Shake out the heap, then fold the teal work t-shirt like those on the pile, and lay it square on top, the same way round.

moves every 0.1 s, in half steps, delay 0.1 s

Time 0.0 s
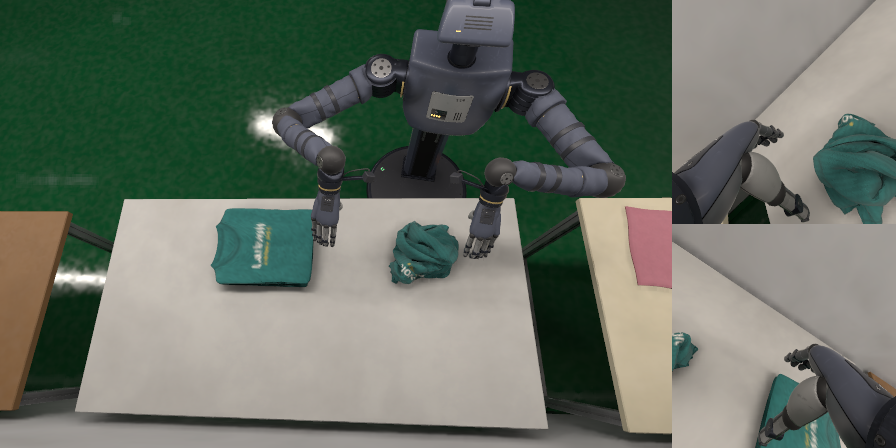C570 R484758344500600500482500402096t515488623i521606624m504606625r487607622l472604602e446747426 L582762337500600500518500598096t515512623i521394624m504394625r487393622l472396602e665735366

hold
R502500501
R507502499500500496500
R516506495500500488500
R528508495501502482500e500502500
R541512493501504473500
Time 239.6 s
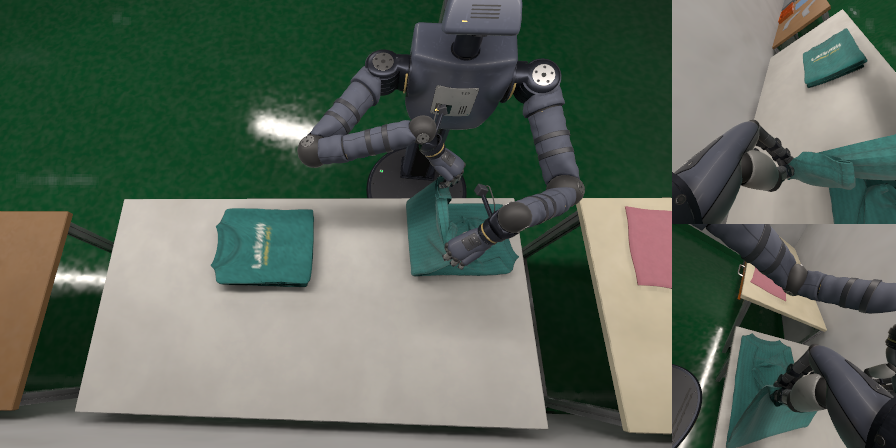C570 R571761383500600501588500452000t513538626i521550626m504552626r487548622l473549609e474736390 L571760323499600500591501542000t515461624i522448626m506448627r488453622l472451609e653754367

R555538501 L556540499
R553542500 L554540498
R553544500 L553542500
R552544502 L552544502
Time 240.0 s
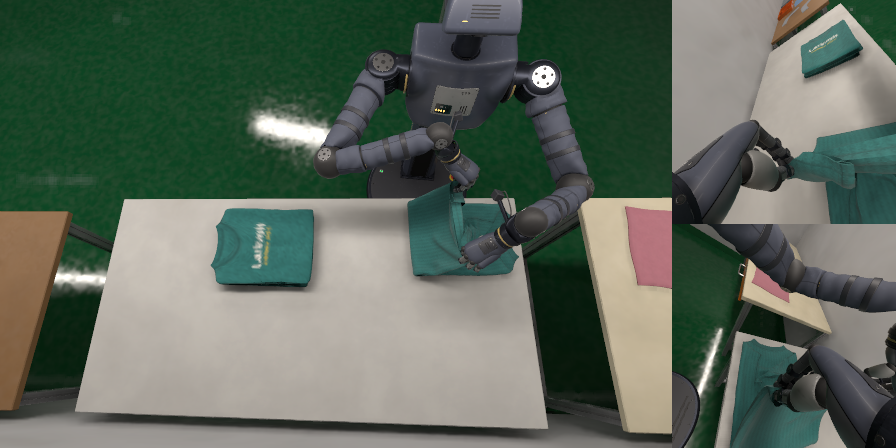C570 R585770383500600501588500452000t513538626i521550626m504552626r487548622l473549609e485740384 L585770323499600500591501542000t515461624i522448626m506448627r488453622l472451609e663760373

R552542502 L550544501
R550542501 L549542498
R548544500 L549542498
R548544500e547520490 L548544500
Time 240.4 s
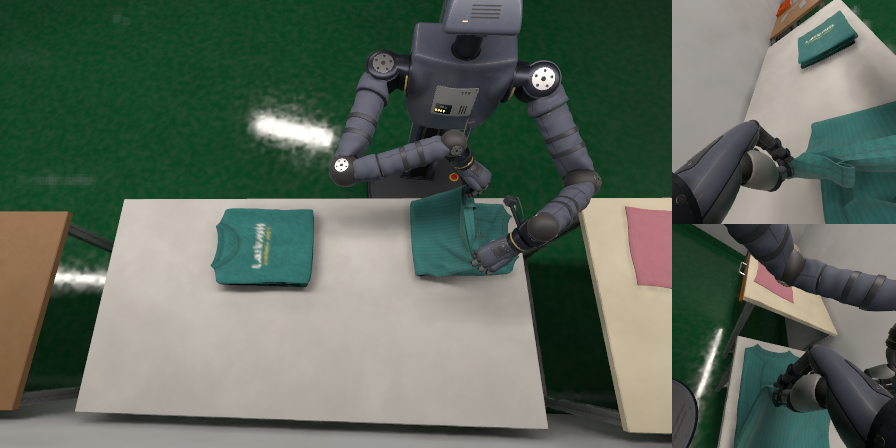C570 R595779383500600501588500452000t513538626i521550626m504552626r487548622l473549609e496746380 L594779323500600500591501542000t515461624i522448626m506448627r488453622l472451609e672764379

R547544501 L547544501
R546546500 L547546501
R543548501 L547548499
R541548500 L542548498
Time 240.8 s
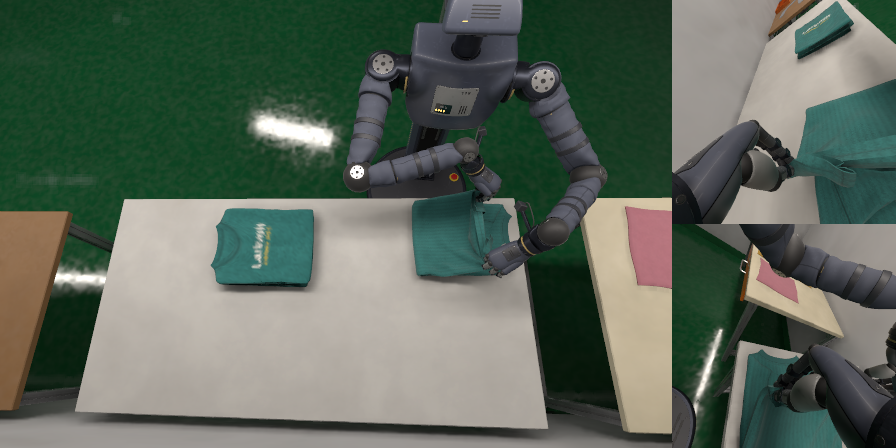C570 R606790383500600501588500452000t513538626i521550626m504552626r487548622l473549609e506752379 L606790323500600500591501542000t515461624i522448626m506448627r488453622l472451609e679768386

R541550500 L541548500
R541552500 L541550500
R538552501 L539552499
R537550500 L537550500
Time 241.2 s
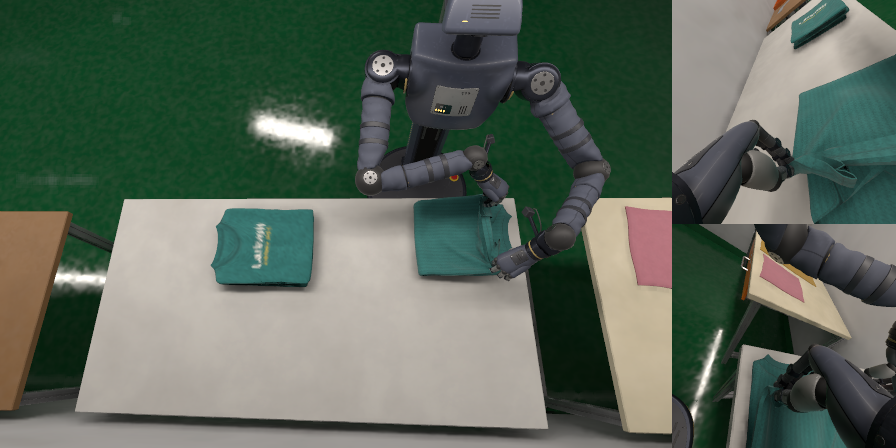C570 R615801383500600501588500452000t513538626i521550626m504552626r487548622l473549609e514758380 L615801323500600500591501542000t515461624i522448626m506448627r488453622l472451609e684771392

R528542500 L528542500
R518532501 L519530499
R509516500 L510516499
R502504501
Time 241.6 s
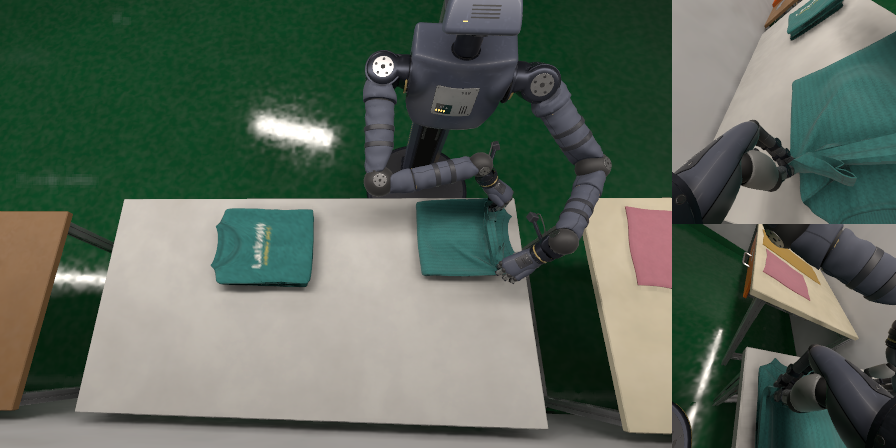C570 R620808383500600501588500452000t513538626i521550626m504552626r487548622l473549609e518763381 L620808322499600500591501542000t515461624i522448626m506448627r488453622l472451609e685772395

hold
hold
R500500500
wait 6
R503514502 L504514500
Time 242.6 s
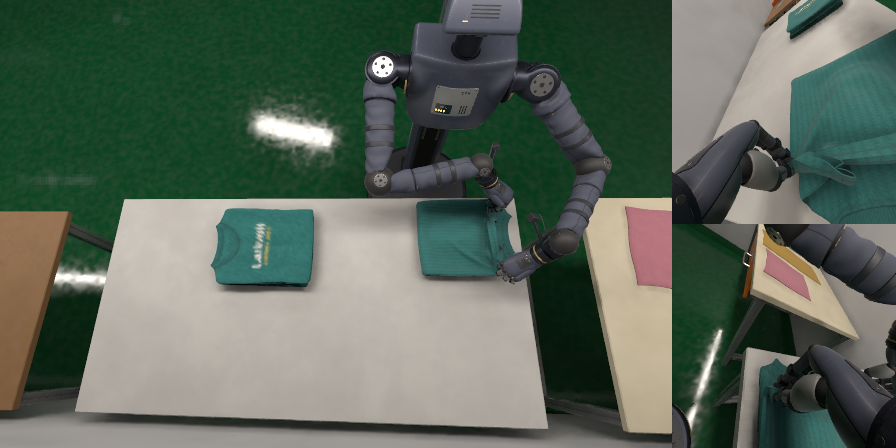C570 R620808383500600500588500452000t513538626i521550626m504552626r487548622l473549609e518763381 L620808322500600500591500542000t515461624i522448626m506448627r488453622l472451609e685772395

R506530501499498502500 L507530499501502498500
R509536500e508526511 L509536500
R509532500e505540519 L507532499e503502506
R505520503 L504520500
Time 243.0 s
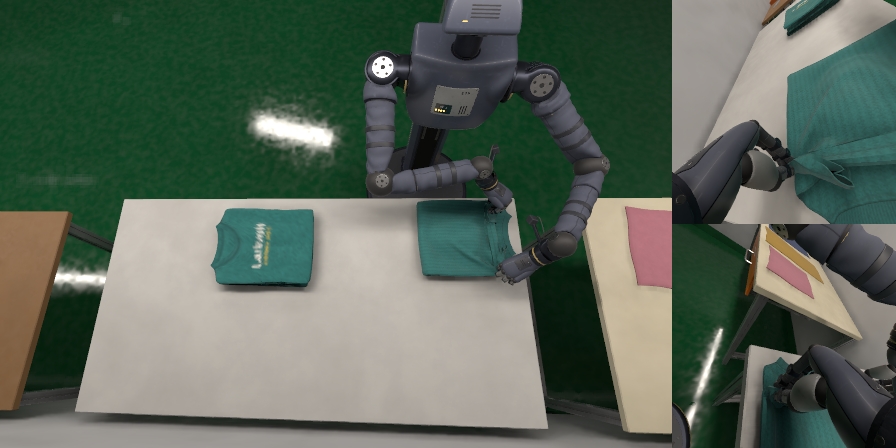C570 R622815383499600500588501453000t513538626i521550626m504552626r487548621l473549609e520768384 L621815323500600500591500541000t515461624i522448626m506448627r488453622l472451609e685773397

L503506499
hold
hold
hold
R500500500498500499500
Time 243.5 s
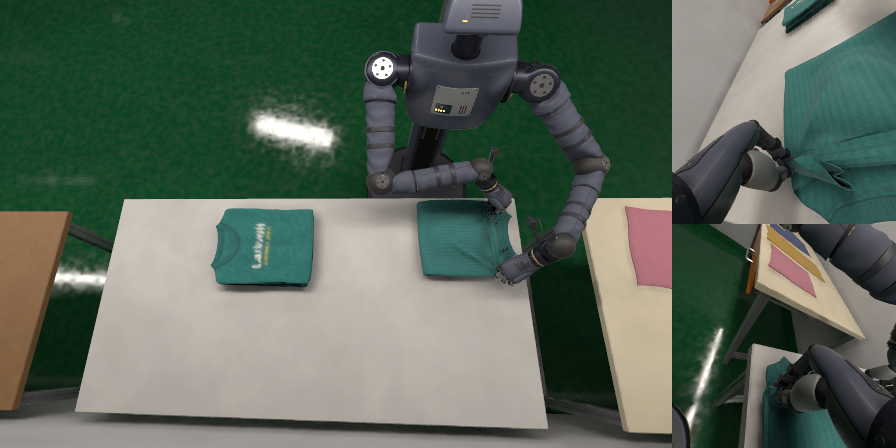C570 R622816383499600500588500453000t513538626i521550626m504552626r487548621l473549609e520769384 L622816322500600500591500541000t515461624i522448626m506448627r488453622l472451609e685773397

Rt505526490i499489496m500495497r500503501l499504501 Lt504469484i498516492m499510494r500496500l499496500
Rt503507496i500504500m500507499r500508500l498514501 Lt502490495i499497499m498496498r499486501l498488501
Rt502488499i500518500m500518500r499518501l498522501 Lt501513500i500484500m498483499r499478501l499477501
Rt502483499i499520500m501514499r500522501l501521499 Lt501519501i501483500m498485499r500484500l500482500
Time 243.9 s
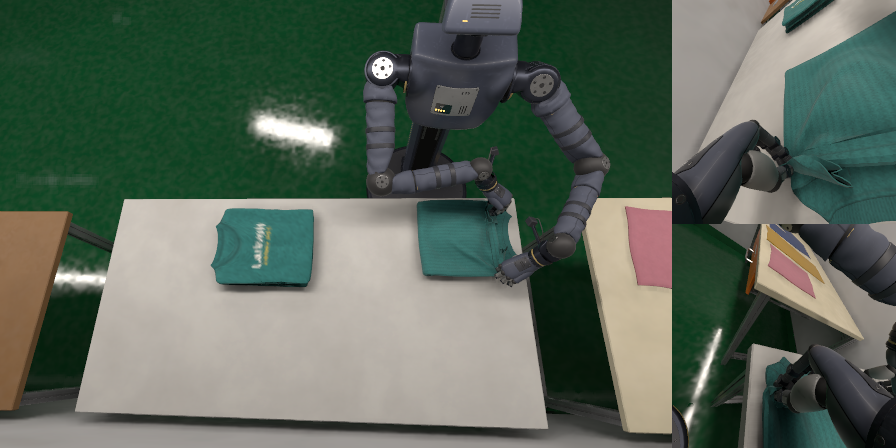C570 R622816383500600499588500453013t514534624i521559627m504565626r487561622l470566611e520770384 L622816322500600500591500541012t515465623i521439626m505437625r487436623l471434611e685773397

Rt502480500i499519499m500513500r501515499l502511499 Lt500522501i501482499m499485499r501492499
Rt501489500i500510499m500506500r501508499l502505499 Lt500510501i500492500m500493500r501493499l501494499
Rt500497500i500503499m500503500 Lt500502500
Rt500501500
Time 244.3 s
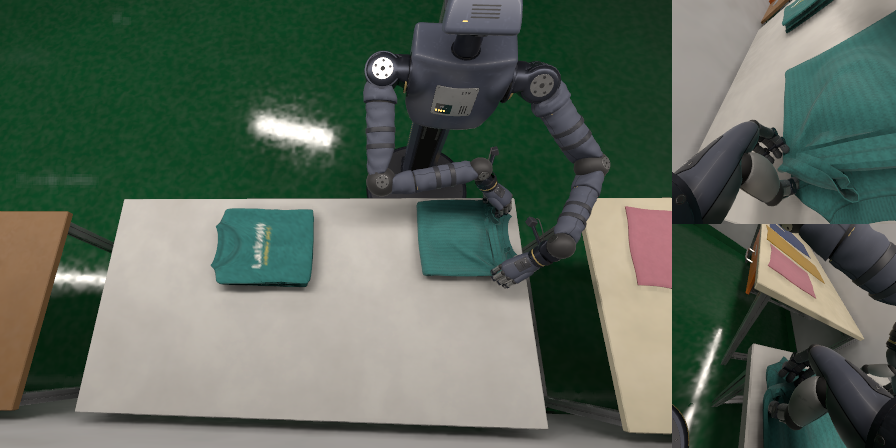C570 R622816383500600499588500453038t515519624i521573625m504573625r487572622l473574609e520770384 L622816322500600500591500541038t515480625i521427626m504427625r488428622l472426609e685773397

Rl500501500 Li500501500l501499500
Lm500501500
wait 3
R512498500e512512507 L512498500
R525494500e526514508 L523494499
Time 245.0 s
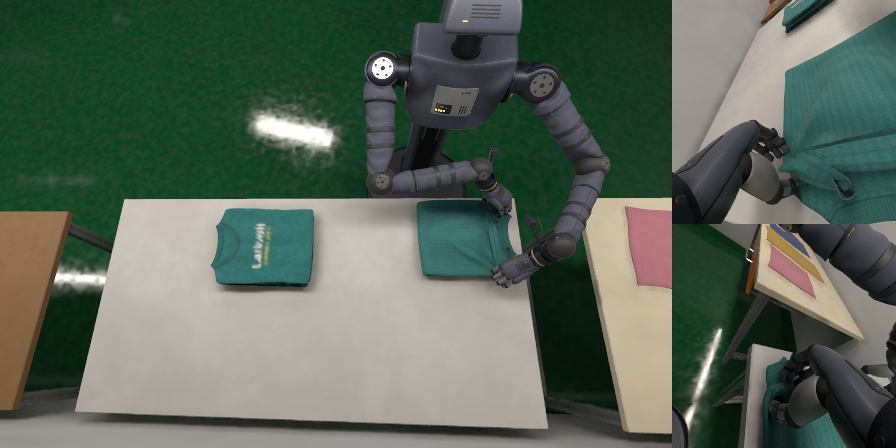C570 R623816383500600499588500453037t515521624i521572625m504572625r487573622l473575609e521771385 L622816322500600500591500541036t515479624i521428626m504428625r488427622l473425609e686773397

R531486502503502499500 L531486499
R530476501 L531478499500498500500
R521464500 L522464498
R511454501 L512454500
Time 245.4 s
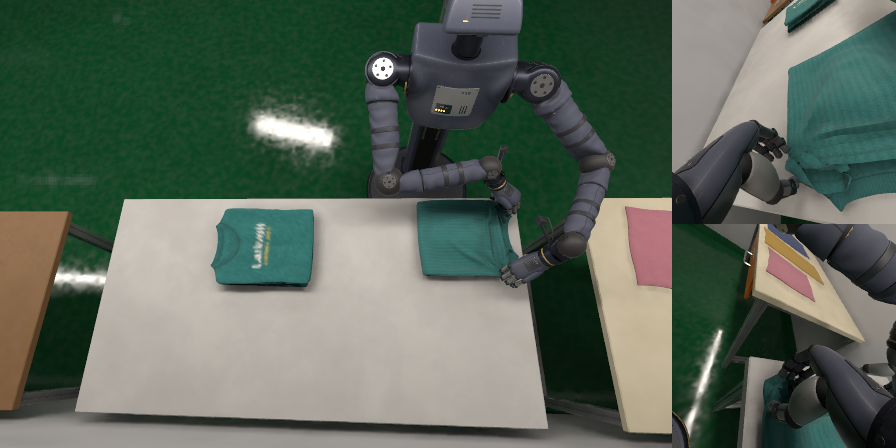C570 R629809383500600500588500452037t515521624i521572625m504573625r487573622l473575609e527770385 L629809322500600500591500542036t515479624i521428626m504428625r488427622l473425609e689770398

R502450501 L504450500
R499450502 L497450501
R496452500e501470487 L493452501500500500500
R489454499e490458481 L488454500
